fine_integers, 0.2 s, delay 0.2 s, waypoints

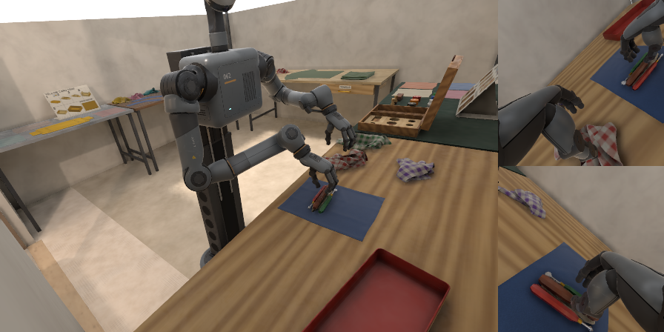R 453 14 865, 10 1 -99, 99 6 10, 26, tips 17 27 123, 25 68 124, 6 69 124, -15 70 121. L 410 255 920, 0 -1 -100, -97 24 0, 72, tips 17 -2 124, 28 -90 125, 6 -91 125, -17 -91 121. Base. Camera 749 -716 1379, -58 66 -47, 78 61 -11
45282,1418,86509,21086,22391,1206,2554,1713,2674,12273,2549,6840,12401,560,6916,12384,-1463,6986,12071,40988,25486,91982,19339,-24676,117,7221,1709,-215,12355,2753,-9024,12490,560,-9147,12459,-1656,-9118,12107,0,0,0

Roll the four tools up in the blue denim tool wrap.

41963,-2460,86726,21103,22363,1298,2839,1716,2395,12383,2549,6947,12517,560,6976,12401,-1477,6939,12073,39038,20354,90062,19328,-24680,113,3636,1706,-2040,12365,2583,-7086,12489,560,-7166,12464,-1485,-7135,12107,-1,-1,0
